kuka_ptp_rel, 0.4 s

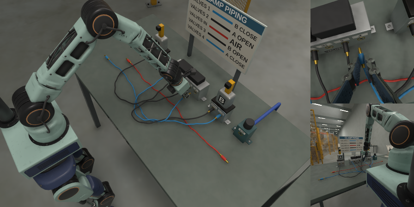R joints 3 46 -12 101 54 16 -60, 639 -102 65, 41 1 -91, 1 -100 0, 12. Torso joints 437. Base. Camera 79 -606 1008, 35 47 -81, 80 -59 0

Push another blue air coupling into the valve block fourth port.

PTP_REL {A1 -0.48, A2 1.56, A3 -1.91, A4 -3.34, A5 -1.25, A6 2.44, A7 1.76}
GRIP(0.4)
